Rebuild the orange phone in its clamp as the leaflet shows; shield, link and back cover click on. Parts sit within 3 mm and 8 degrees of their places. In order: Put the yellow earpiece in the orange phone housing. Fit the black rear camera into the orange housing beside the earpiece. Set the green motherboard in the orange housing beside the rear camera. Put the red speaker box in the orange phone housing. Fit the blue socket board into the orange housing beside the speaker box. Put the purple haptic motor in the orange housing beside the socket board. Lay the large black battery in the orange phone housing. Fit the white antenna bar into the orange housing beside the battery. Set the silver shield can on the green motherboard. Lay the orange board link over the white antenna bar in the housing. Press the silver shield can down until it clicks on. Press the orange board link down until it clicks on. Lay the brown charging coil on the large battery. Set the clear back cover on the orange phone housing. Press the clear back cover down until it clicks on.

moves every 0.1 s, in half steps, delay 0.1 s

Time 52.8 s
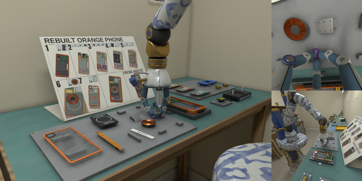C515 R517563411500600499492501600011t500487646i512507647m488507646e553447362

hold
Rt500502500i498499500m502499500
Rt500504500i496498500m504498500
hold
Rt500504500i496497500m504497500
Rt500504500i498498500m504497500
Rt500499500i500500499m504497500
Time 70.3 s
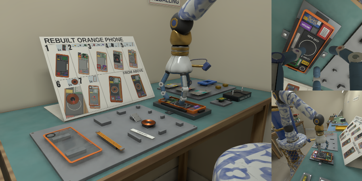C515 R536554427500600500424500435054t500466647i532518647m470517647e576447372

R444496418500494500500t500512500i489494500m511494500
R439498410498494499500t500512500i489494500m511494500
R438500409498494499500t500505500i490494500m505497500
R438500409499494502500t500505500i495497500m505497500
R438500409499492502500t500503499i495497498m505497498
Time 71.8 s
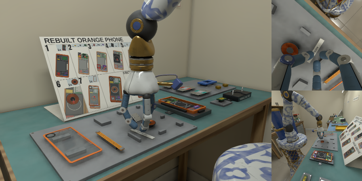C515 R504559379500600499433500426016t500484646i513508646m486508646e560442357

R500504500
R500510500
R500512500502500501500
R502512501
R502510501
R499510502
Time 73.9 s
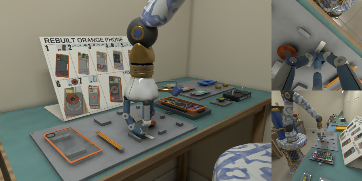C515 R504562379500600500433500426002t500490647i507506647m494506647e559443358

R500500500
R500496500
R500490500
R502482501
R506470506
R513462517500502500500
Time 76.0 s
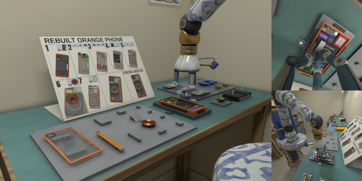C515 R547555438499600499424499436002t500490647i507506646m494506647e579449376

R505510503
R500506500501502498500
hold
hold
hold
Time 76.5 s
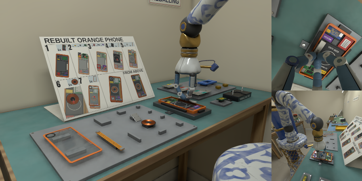C515 R548556439500600500423500436002t500490647i507506646m494506647e579451378

R500502500502498501500
R498504499
R500506500500498500500
R499506502
R501504503
R502502501
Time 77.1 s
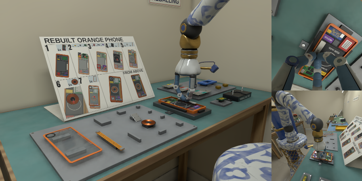C515 R547558439500600500424500435002t500490647i507506646m494506647e579451378

hold
hold
hold
Rt500506497i496496496m504495496
Rt500500498i501499498m499498498
Rt500495499i506502500m493502500
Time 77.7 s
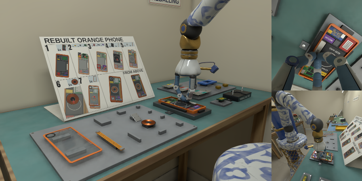C515 R548558439500600500424500435002t500490647i507506646m494506646e579451379

Rt500493500i508503501m491503501
Rm492504501
hold
Rt500499500m498501500
hold
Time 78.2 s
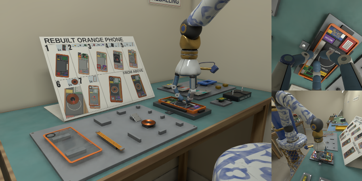C515 R548558439500600500424500435019t500483647i515509647m485509647e579451379

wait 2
R500494500
R500486500499500502500t500497500i502501500m498501500
R496478502498500503500t500492500i507504500m493504500
R491476504496502507500t500487500i512507500m489507500
R481484508490502513500t500486500i513507500m488507500
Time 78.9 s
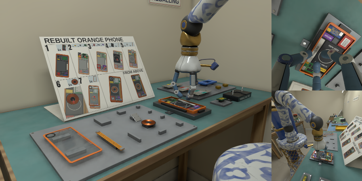C515 R547555439498600499424498435027t500478647i518511647m481511646e580450378

R476492513485504517500
R471498518483504520500
R469498517482504522500
R469500517483504520500
R473500514484504519500
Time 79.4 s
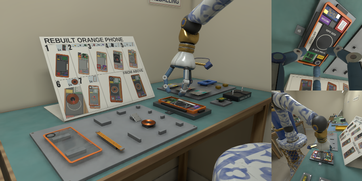C515 R539552443481597485424476440052t500466647i529517647m471517647e583457385

R480500509489502514500
R490500506495502509500
R495500504
R499500502
hold
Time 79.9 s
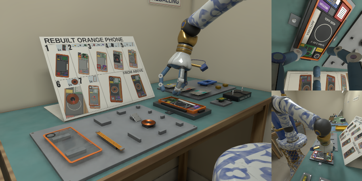C515 R535552445472594479425465444052t500466647i530517647m471517647e585463390

hold
R500506500
R500512500
R500514500
R500512500
R500506500
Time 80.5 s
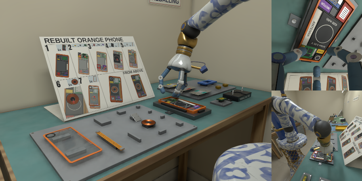C515 R535555445472594479425465444052t500466647i530517647m471517647e585464391

R501502498
R503500495
R506500494
R506500494
R504498493
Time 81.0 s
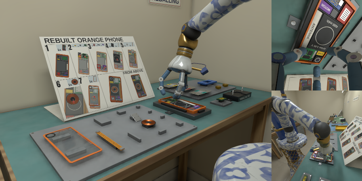C515 R535556444472594479425465444052t500466647i530517647m471517647e585463391

R503496495
R501494498
R500488500
R500484500
R500486500
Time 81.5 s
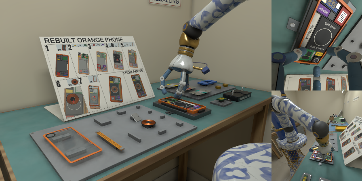C515 R536554443472594479425465444052t500466647i530517647m471517647e586462389

R500492500
R500496500
R500498500499500502500
hold
hold
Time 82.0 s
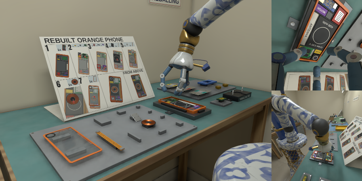C515 R536552443472593479425464444052t500466647i530517647m471517647e586461389

R493500491503502499500
R485500479507506500500t500503500i497499500m502499500
R470500457514514499500t500509500i492496500m507496500
R459500440519520500500t500512500i489494500m510494500
R451500429522522502500t500504499i496497499m504497499
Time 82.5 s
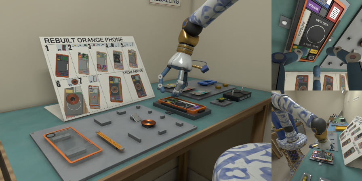C515 R532553438471595486422468446046t500469647i527516647m473516647e585456384

R447502424524524503500t500515494i481489491m519489491
R447502422525526505500t500503500i497498500m503498500
R447502422524524507500t500508497i490494496m510494496
R446502423524524507500t500517491i479488487m520488487
R446502426524524507500t500501500i499499500m501500500
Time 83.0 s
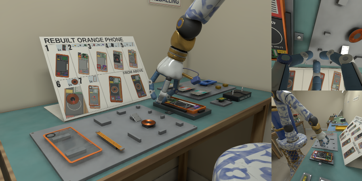C515 R518553418467593514412476459017t500482645i514508644m486508644e578441363

R458502442519518507500t500492505i511506506m490506506
R469502458513512505500i512508507
R474506466509510505500
R474506470509508505500
R476512481507508504500
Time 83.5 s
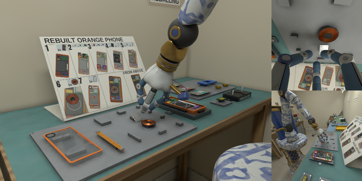C515 R508555404466587535408476470023t500480646i517509646m483510646e565436346

R480516490505506503500
R488514500504502500500
R496510502
hold
hold
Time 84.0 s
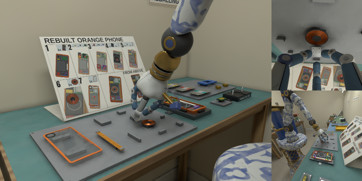C515 R503558402466585540407475473025t500480647i518510647m482510646e556438341

hold
R497504501
R495508504
R494510506
R496512507
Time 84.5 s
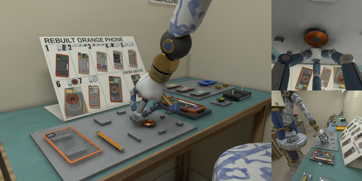C515 R502560402466585540407475473025t500480647i518510647m482510646e554439342

R497510505
R496508502
R497504501
R499502502
hold
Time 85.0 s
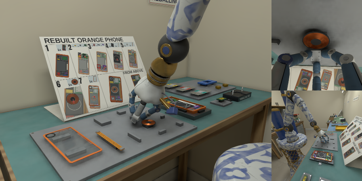C515 R502562403466585540407475473025t500480647i518510647m482510646e552440344

Rt500505500i495498500m504498500
hold
Rm504498500
Rt500502498i497498498m503498498
Rt500505497i494496496m506497497
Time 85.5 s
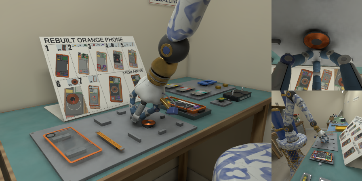C515 R502561403466585540407475473018t500483647i514509647m485509647e552440344

hold
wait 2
R500500500
R501496498
R503490495
R508484495
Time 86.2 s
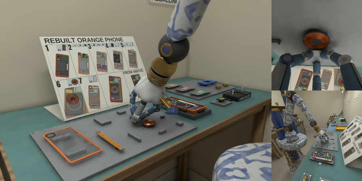C515 R502561403466585540407475473018t500483646i514509646m485509646e552440344

R514476499498500499500
R524472507495500497500
R532478528488502493500
R538486553484502488500
R546492572481502484500
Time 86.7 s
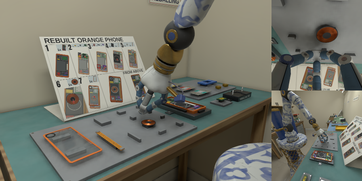C515 R508555407470589535406478475018t500483646i514509646m485509646e561437345

R551494582480502483500e520516561
R554496586479502485500e508524561
R553498587478502482500e502530564
R552498585479504481500
R552498585480504483500
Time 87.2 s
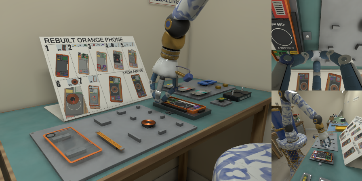C515 R522554429485598516403489480018t500483646i514509646m485509646e566443362

R550498581480502483500
R545500573481502484500
R532506552488502488500
R520512533495502492500
R510512515498500496500
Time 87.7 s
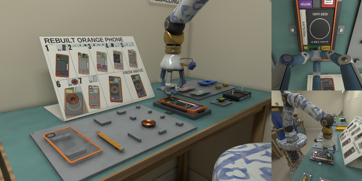C515 R534555447499600500402499483018t500483646i514509646m485509646e565455380

R502510504
R500504500
hold
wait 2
R500504500
R500506500
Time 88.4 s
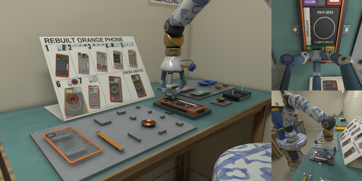C515 R534557448499600500402499483018t500483646i514509646m485509646e565458382

R500506500
R500506500
R500506500
R500506500
hold
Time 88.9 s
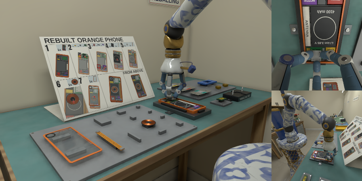C515 R534558448499600500402499483018t500483646i514509646m485509646e564458383

R501502498
R501502498
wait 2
R500500500
R499498502
Rt500503498i497496498m502499498
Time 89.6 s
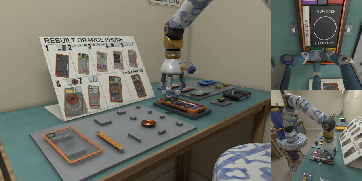C515 R534559448499600500402499483017t500483646i513510646m486508646e564458383

Rt500500499i501498500m499500500
Rt500498500i503500500m497502501
Rt500498501i504500501
hold
hold
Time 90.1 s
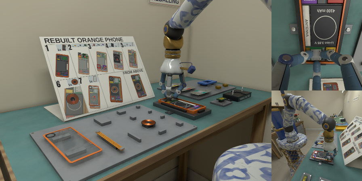C515 R534559449499600500402499483022t500481646i516509647m484509646e564458383

R500492500i500501500
R499486497t500503500i497499500m502499501
R493480489t500505498i494497497m505497498
R485476475500496500500t500516493i480489489m519489489
R470482452500492500500t500504499i495497498m505497498
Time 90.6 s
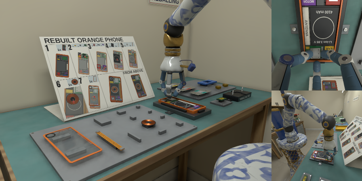C515 R534556448499600500402499483018t500483646i515508646m485509647e564457382

R457492432498488499500t500510495i487492492m513492492
R448498423498484499500t500494504i507504505m493504505
R445498416500484500500t500494503
R444498411500484500500
R442500410500484500500
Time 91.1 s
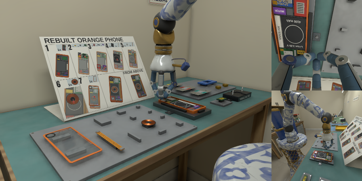C515 R522554429500600500404500471008t500487646i510505645m490505645e561449371

R445500413498484499500m499501500
R445498413497484501500
R443500412499484502500
R443500412500484500500
R445500413498484499500
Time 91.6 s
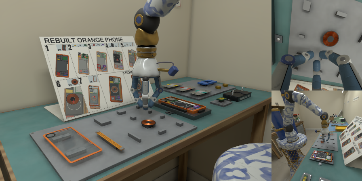C515 R505554401500600500411500455014t500484647i513507647m487507646e556444359

R445500413497484501500
R443498412499484502500
R445498413500484500500
R449500418500484500500
R455504427499486502500
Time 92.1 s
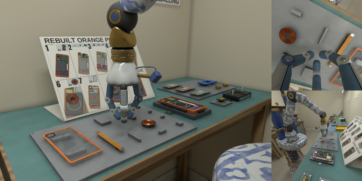C515 R490554377501600500419501442014t500484647i513507647m487507646e550444351

R467508446497490501500
R479510469
R489512484500498500500
R496508495
R500504500
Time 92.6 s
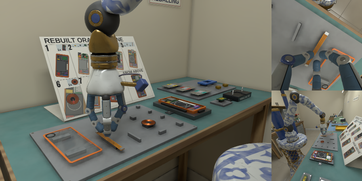C515 R483556366501600500423500437014t500484647i513507647m487507646e546445350

hold
hold
hold
R502504501
R502508501
R500512500
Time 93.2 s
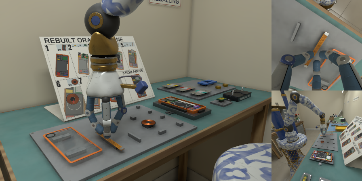C515 R483557366500600500423500437014t500484647i513507647m487507646e546445350

R500514500
R500512500
R500508500
R500506500
hold
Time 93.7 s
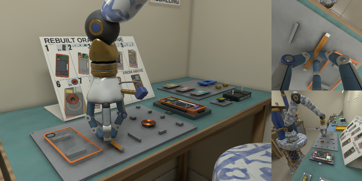C515 R483560366500600500423500437014t500484647i513507647m487507646e544446351

hold
Rt500503500i497499500m502499500
R500500500t500505500i495498500m504498500
Rt500505500i495497500m504498500
Rt500505500i495497500m504498500
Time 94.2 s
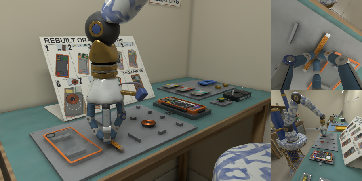C515 R483561366500600500423500437009t500488647i510506647m489506647e544447351

Rt500505500i495497500m504497500
Rt500505500i495497499m504497500
Rt500500499m505497500
Rt500504498i495497497m504498498
Rt500507496i491494494m507496494
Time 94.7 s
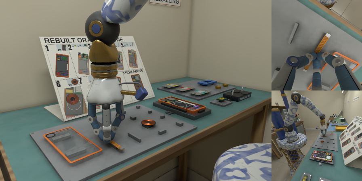C515 R483560366500600500423500437001t500490647i507504648m493504648e544446351

hold
hold
Rm507496496
hold
hold
R500498500
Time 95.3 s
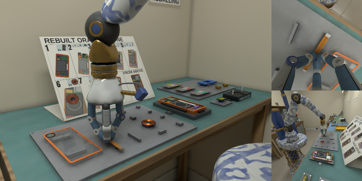C515 R483560366500600500423500437000t500491647i505504647m493504646e544447351

R500494500
R500488500
R502484501
R509476508
R518472520
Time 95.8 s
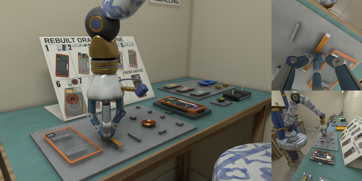C515 R483558367500600500423500436000t500491647i505504647m493504646e545446351

R537478539
R553488555
R564494568
R572500575
R574500579500500500500
